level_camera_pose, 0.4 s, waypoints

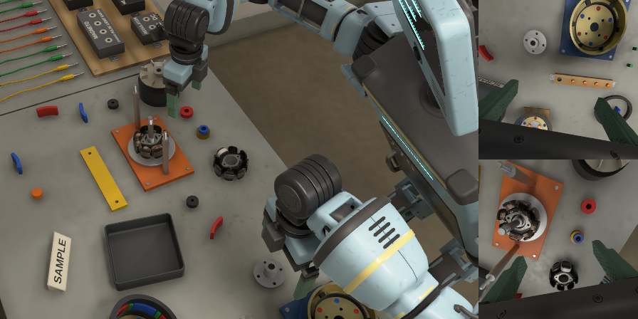R -43 882 912, 0 100 0, 45 0 90, 95. L 147 811 467, -1 100 0, 41 1 -91, 110. Base. Camera 1029, 7 76 64, 100 -9 0
R489721478500600500545500590095 L537703367499600500541501409110 B500500500

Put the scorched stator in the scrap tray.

R474718469500600501593500536095
